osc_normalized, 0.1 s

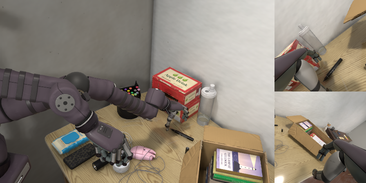R 555 98 361, 0 0 -100, 100 0 0, 34, tips 16 17 140, 24 66 140, 6 66 140, -9 32 70, -22 32 63. L 740 614 77, 8 9 -99, -69 -71 -12, 96, tips 15 11 139, 24 -100 141, 6 -100 140, -9 -32 70, -22 -32 63. Camera 721 -444 1016, -13 80 -58, 98 17 1

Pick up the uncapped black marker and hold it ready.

[0.000, 0.000, 0.000, 0.000, 0.000, 0.000, 0.41, 0.000, 0.000, 0.000, 0.000, 0.000, 0.000, 0.000, 0.000, 0.000, 0.000, 0.000, 0.000, 0.000, 0.000, 0.000, 0.008, 0.002, -0.010, -0.001, 0.001, 0.012, -0.35, 0.000, -0.043, 0.001, 0.000, 0.041, 0.000, 0.000, 0.041, -0.004, 0.000, 0.000, 0.000, 0.000, 0.000, 0.000]
